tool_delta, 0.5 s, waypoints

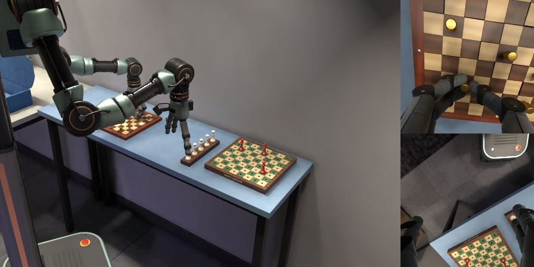R -51 684 1160, 0 100 0, -42 0 91, 126, tips 0 -75 146, 12 74 147, -12 74 147. L -273 882 1718, 1 100 2, -86 0 51, 2, tips 0 10 145, 12 -8 146, -12 -9 146. Base. Camera 919, 1 49 87, 100 -3 0

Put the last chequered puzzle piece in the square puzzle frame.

R500500500 L500500500500500500514t500507500i500492500m500493500 B500500500
